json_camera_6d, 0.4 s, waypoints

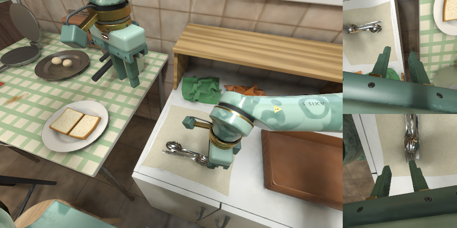R 118 130 458, 0 62 78, 20 -77 61, 34. L -102 -86 372, 0 62 79, -77 -50 39, 34. Base. Head 19 52. Camera 545, 0 -62 -79
{"right": {"position": [0.118, 0.130, 0.458], "rotation": [-0.979, -0.160, 0.123, 0.202, -0.765, 0.611], "gripper": 0.034}, "left": {"position": [-0.102, -0.086, 0.372], "rotation": [-0.632, 0.608, -0.481, -0.775, -0.499, 0.388], "gripper": 0.034}, "base": [0.000, 0.000, 0.000], "head": [0.324, 0.905]}

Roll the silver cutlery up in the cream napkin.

{"right": {"position": [0.135, 0.157, 0.455], "rotation": [-0.967, -0.204, 0.155, 0.256, -0.755, 0.603], "gripper": 0.034}, "left": {"position": [-0.100, 0.001, 0.437], "rotation": [-0.912, 0.323, -0.252, -0.410, -0.718, 0.563], "gripper": 0.034}, "base": [0.000, 0.000, 0.000], "head": [0.324, 0.905]}
